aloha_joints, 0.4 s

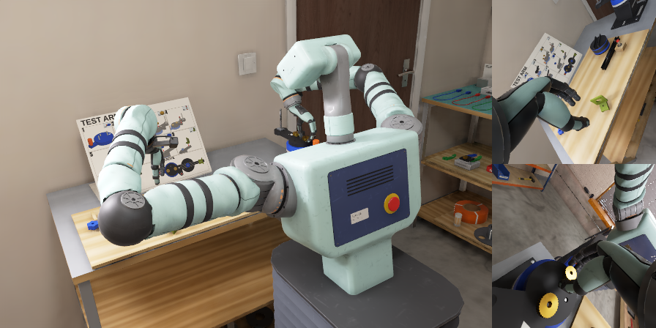R joints 113 56 -96 79 -107 148 -24, 484 -215 160, 0 1 -100, -99 -16 0, 29, tips 14 19 104, 18 61 106, 3 61 105. L joints 118 134 -84 135 136 -78 24, 341 360 229, 0 0 -100, -91 42 0, 32, tips 12 -17 105, 20 -62 106, 6 -62 105. Torso joints 192. Base. Camera -638 628 692, 80 -43 -41, -49 -87 -5
[2.051, 2.340, -1.472, 2.356, 2.380, -1.359, 0.425, 0.40, 0.012, -0.017, 0.105, 0.020, -0.062, 0.106, 0.006, -0.062, 0.105, 1.968, 0.974, -1.672, 1.371, -1.876, 2.580, -0.417, 0.36, 0.014, 0.019, 0.104, 0.018, 0.061, 0.106, 0.003, 0.061, 0.105, 0.192, 0.000, 0.000, 0.000]

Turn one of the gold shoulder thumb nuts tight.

[2.052, 2.340, -1.472, 2.356, 2.380, -1.359, 0.425, 0.41, 0.012, -0.016, 0.105, 0.020, -0.062, 0.106, 0.005, -0.062, 0.105, 2.184, 0.925, -1.897, 1.617, -2.043, 2.425, -1.014, 0.37, 0.013, 0.019, 0.104, 0.017, 0.060, 0.106, 0.003, 0.061, 0.106, 0.192, 0.000, 0.000, 0.000]
